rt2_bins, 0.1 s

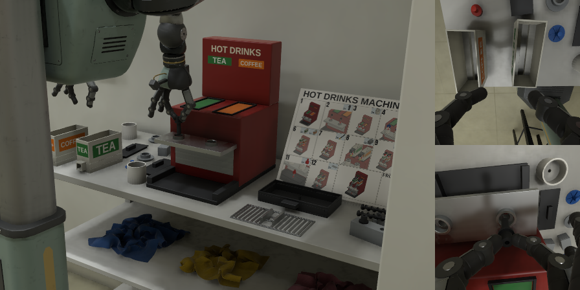R 467 67 208, 15 5 -99, -7 100 4, 8, tips 0 -15 144, 23 79 145, 0 11 146, -23 79 145. L 411 406 211, 0 0 -100, -1 -100 0, 49, tips 0 34 145, 23 -103 129, 0 -32 146, -23 -103 129. Base. Camera -630 -861 576, 77 56 -30, 59 -81 2

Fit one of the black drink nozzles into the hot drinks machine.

0 128 128 126 130 128 128 255 128 128 128 128 128 128 128 128 128 128 128 128 128 128 128 128 128 128 154 128 128 128 128 128 128 128 128 128 128 128 128 128 128 128
